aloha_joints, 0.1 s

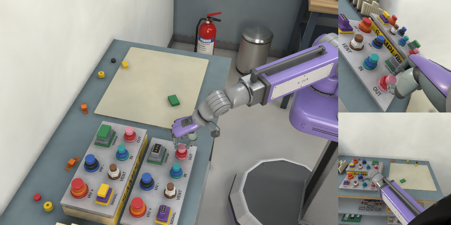R joints -49 88 29 -18 -55 29, 480 446 78, 1 -1 -100, 90 43 0, 7, tips 16 27 122, 16 65 123, 7 32 70, -8 29 64, -17 31 57. Torso joints 696. Base. Camera 230 1204 1086, 25 -64 -72, -93 -38 1
[-0.855, 1.537, 0.029, -0.310, -0.953, 0.513, 0.07, 0.016, 0.027, 0.122, 0.016, 0.065, 0.123, 0.007, 0.032, 0.070, -0.008, 0.029, 0.064, -0.017, 0.031, 0.057, 0.696, 0.000, 0.000, 0.000]

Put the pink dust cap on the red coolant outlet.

[-0.855, 1.537, 0.029, -0.310, -0.953, 0.513, 0.07, 0.017, 0.026, 0.122, 0.016, 0.065, 0.123, 0.007, 0.032, 0.071, -0.008, 0.029, 0.064, -0.017, 0.031, 0.057, 0.696, 0.000, 0.000, 0.000]
